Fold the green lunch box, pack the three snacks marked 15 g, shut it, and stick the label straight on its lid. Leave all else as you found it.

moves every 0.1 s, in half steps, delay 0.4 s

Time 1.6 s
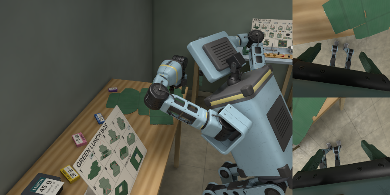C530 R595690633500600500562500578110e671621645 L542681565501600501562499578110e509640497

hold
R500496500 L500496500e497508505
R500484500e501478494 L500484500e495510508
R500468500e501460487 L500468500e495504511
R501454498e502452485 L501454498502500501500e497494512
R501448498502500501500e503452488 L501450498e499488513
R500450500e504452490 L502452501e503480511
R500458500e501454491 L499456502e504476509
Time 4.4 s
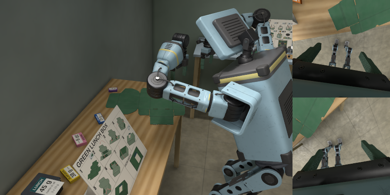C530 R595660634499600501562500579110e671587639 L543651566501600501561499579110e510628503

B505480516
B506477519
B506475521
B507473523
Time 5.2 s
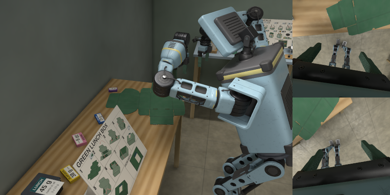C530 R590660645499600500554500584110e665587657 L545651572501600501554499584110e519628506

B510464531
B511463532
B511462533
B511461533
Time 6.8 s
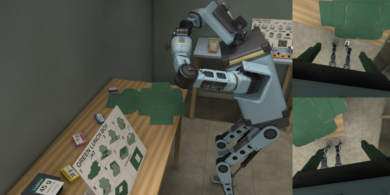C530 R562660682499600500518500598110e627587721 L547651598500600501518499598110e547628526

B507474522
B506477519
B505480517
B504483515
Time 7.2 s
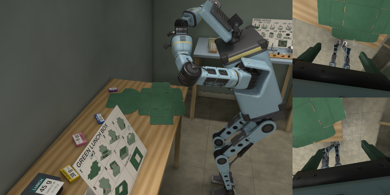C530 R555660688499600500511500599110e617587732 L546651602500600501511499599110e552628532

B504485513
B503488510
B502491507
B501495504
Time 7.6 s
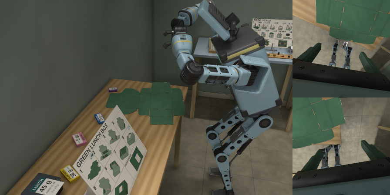C530 R550660691499600500506500600110e609587739 L546651606500600501506499600110e555628535

hold
hold
hold
hold
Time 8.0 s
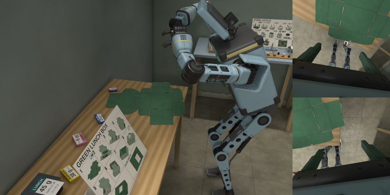C530 R548660693499600500504500600110e606587742 L545651607500600501504499600110e556628537

hold
hold
Re506484487
Re510474476
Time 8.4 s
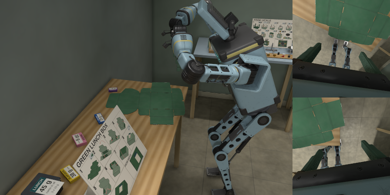C530 R548660693499600500504500600110e606587742 L545651607500600501504499600110e556628537

R501498503500500500480e512478481 L500500500500500500464
R498494522498504503500e518498509 L497502498e503494495
R496488549496510507500e535508531 L492502497502498501500e506490490
R497482585491518511500e560524556 L486506496503496499500e507492485
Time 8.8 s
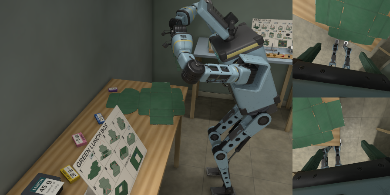C530 R548660693499600500504500600110e607584739 L545651607500600501504499600110e556628537

R500478610486522515500e578546575 L481508493504496500500e508492484
R503484624483524516500 L476508492503496502500e510486480
R506496624481524516500 L475510491503494502500e510486480
R507512610478520517500 L471514489504494500500e510488480
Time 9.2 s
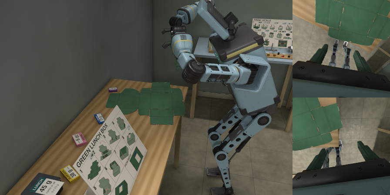C530 R547657706493600495513506599090e614586745 L543652606501600503502497600074e557627536

R508528597476516516500 L471518487504494500500
R511546585480512509500 L471518487503496502500e508494484
R518570570488506500500 L471522489503496502500
R518582547494498494500e514578518 L471520489503496502500
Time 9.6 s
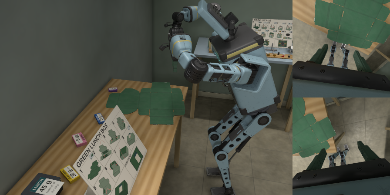C530 R548656729480597484526521594090e632604763 L538654604499600505498495600074e559624532

R506586509493488496500e495566511 L473528490502496501500
R493576470488478500500e482568510 L475526491
R480558438485472505500 L477524495
R473548418485468509500 L482528496
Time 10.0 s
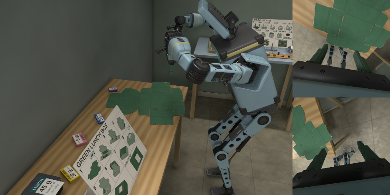C530 R552670744477594474529532590090e640626771 L532659602498600507495492600074e560625529

R471538399486464510500 L482528498
R473532384491458511500 L482528498499500502500
R477526378494456510500 L484530499
R484520375496454510500 L487532502498502499500
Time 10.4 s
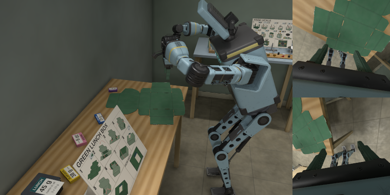C530 R547685731481589459507543590090e632648772 L527665601498600508494492600074e560629528

R491512374500452512500 L486532503
R498508374503450514500e416536450 L488532504498502499500e496508507
R504506376506450513500e414526445 L490532505497502501500
R510504374509448512500e412526434 L490532505497504501500
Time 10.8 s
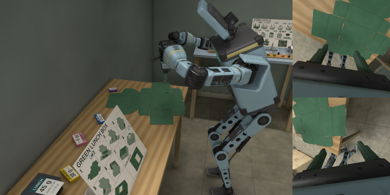C530 R543690704491586450474546585090e614671764 L523672601498600507495493600074e559632529

R519506375512444515500 L489538507498504499500
R525506377516442517500e410504421 L489540507498504499500
R531508378522438518500e406476423 L489546510497504498500
R536510381528432522500e403444421 L488548511496504500500
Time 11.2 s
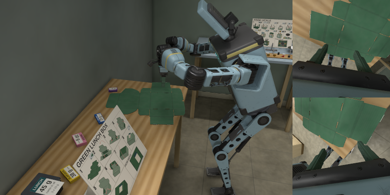C530 R544691681500588453444539573090e595678751 L521678602498600505497495600074e557634531

R538518394538428526500e404426408 L488552511496504500500
R534524411544430527500e412412399 L488554511496506500500
R522524438539446524500e435412415 L489544510
R509516466529464518500e460422442 L493530507497502501500
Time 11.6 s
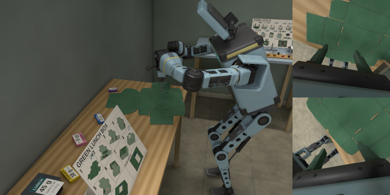C530 R550693654506595470412520543090e575673734 L519688604499600503500497600074e556639535

R505508489515482509500e482454472 L497514505
Re495484492
hold
hold
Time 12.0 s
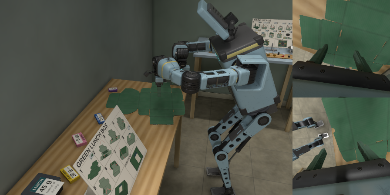C530 R555698639495600500400495504090e561655716 L517697606500600500503500600074e554643538

R497540508 L492536516
R493580519 L485574535
R492600528 L482596548501502498500
R490596527 L480594547e492544554
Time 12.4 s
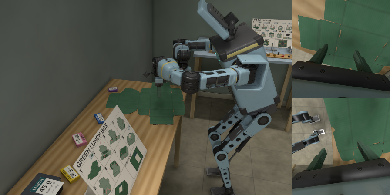C530 R555699639494600500400494503090e560653715 L516698606499600500502500600074e554643539

R496578518 L487582529
R497554512 L495564511
R499528506 L503550502
L507542500
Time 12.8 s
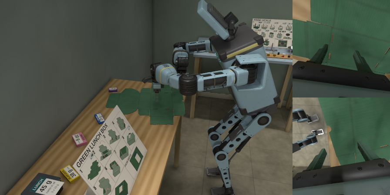C530 R553717644495600500400495503090e564664720 L513716615501600500503500600074e552652549

L508530498
R499502502498500499500 L508532498
hold
hold
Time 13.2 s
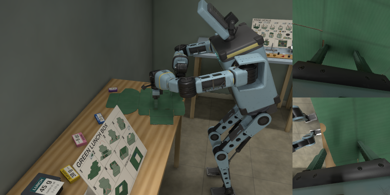C530 R553724646494600500400494503090e566667721 L513724616499600501503499600073e553657551

R482504503
R467504503
R463504503
R477502500
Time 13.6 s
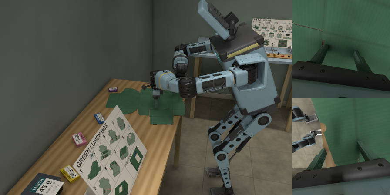C530 R553724646495600500400495503090e566667722 L513725616499600501503499600073e553657551

R483496501
R483490501
R484482499
R484476499
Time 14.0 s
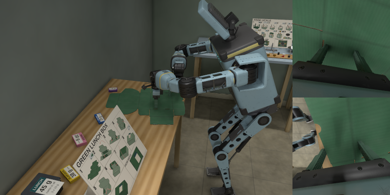C530 R550725646497600500400497503092e566667721 L513725616499600501503499600073e553657551

R482474498e493478500
R479472499
R478472498
R475470499
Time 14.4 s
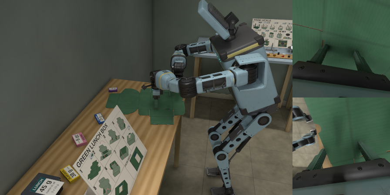C530 R549722647497600500400497503092e565666722 L512725616499600501503499600074e553657551

R472472499
R473474498
R494486499
R517502496
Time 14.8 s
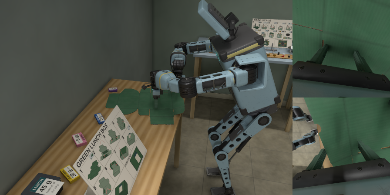C530 R548717647497600500400497503092e564662722 L512724616498600501503499600074e553658551

R530528497
R529548499
R514548500
R498538499
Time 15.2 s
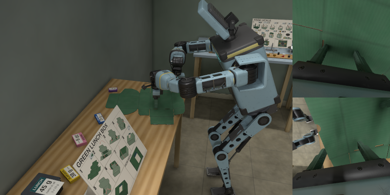C530 R549715646495600500400495503090e564661722 L512725616499600501503499600074e553657551

R484518499500500504500
R474500500500500507500
R473478502502500513500
R478464501501500517500
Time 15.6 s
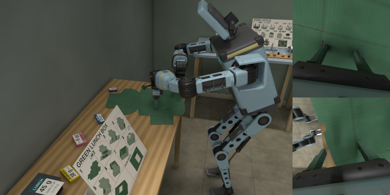C530 R552724646495600500400495503090e566666722 L512725616499600501503499600074e553657551

R473456502499500521500
R466454502499502521500e493466503
R458456502501502517500
R452460501500500514500
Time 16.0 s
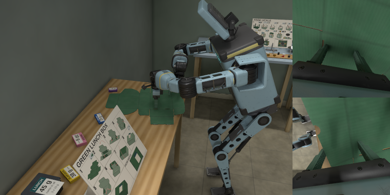C530 R548719646485599500401485503091e565664722 L512725616499600501503499600074e553657551

R444468503500500512500
R441474504501500510500
R442480502501500510500
R445488501500500512500
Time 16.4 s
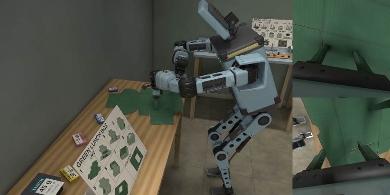C530 R543710647476597500403476503091e564658722 L512725616498600501503499600074e553657551

R448498501500500512500
R450506502501502510500
R451516500500500507500
R455526500
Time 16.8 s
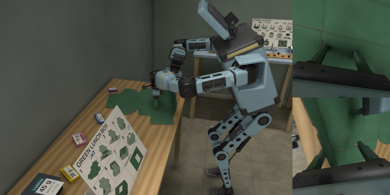C530 R531705647469595501405469503091e563655721 L512725616499600501503499600074e553657551

R461530499499500502500
R467532501
R474532500
R479532499
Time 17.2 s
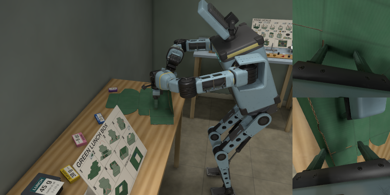C530 R523708647466594501406466503090e562656720 L512725616499600501503499600074e553657551

R484528499
R486526500
hold
hold
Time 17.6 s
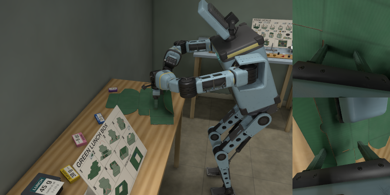C530 R518712648467595501405467503090e562658719 L512724616498600501503499600074e553657551

hold
hold
hold
R513484501500500500470e500484507
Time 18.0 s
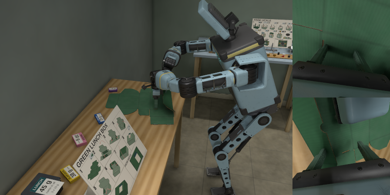C530 R518712648468595501405468503090e562658718 L512725616498600501503499600074e553657551

R539452501500500496460
R570440505500500493460
R595446510499502490460
R613462516500502488460
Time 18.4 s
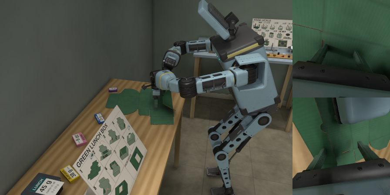C530 R519711647469595501405469503086e562657719 L512725616499600501503499600074e553657551

R617480523500500488460e514490535
R614496545500500486472
R601508565500500486500
R575534577500500493500
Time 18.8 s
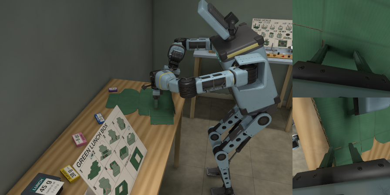C530 R541700649476597500403476503021e563653724 L512725616499600501503499600074e553657551

R544560577501500503500
R504580550501500517500
R470588522501500529500
R460576504500500526500
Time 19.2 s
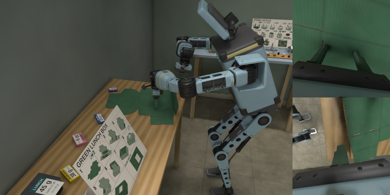C530 R560704663481598500402481504000e571654737 L512725616499600501503499600074e553657551

R467556501501500522500
R481530500
hold
R498502499
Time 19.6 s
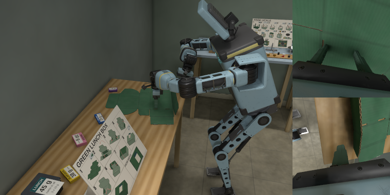C530 R555720668464593501407464503000e579664744 L512725616499600501503499600074e553657551

R498502499500500500500
hold
R494502501
R480502513e505486510
R465500526
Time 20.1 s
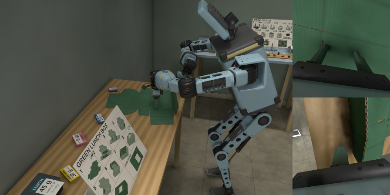C530 R554723668461592501408461503000e580666743 L512725616499600501503499600074e553657551

R455492524
R450486516
R446484507
R445486494
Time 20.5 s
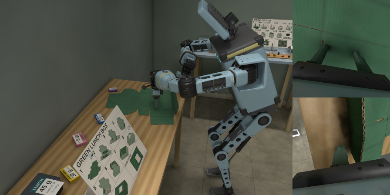C530 R549723671461592501408461503000e581664745 L512725616499600501503499600074e553657551

R447484479500500496500
R453486466501500491500
R463488453501500487500
R473494448501500484500
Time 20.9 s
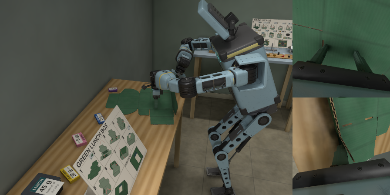C530 R538719672462592501408462503000e580661745 L512725616499600501503499600074e553657551

R485498448499500476500e461492445
R495500452499500471500
R505502454500500469500
R515508457499500471500
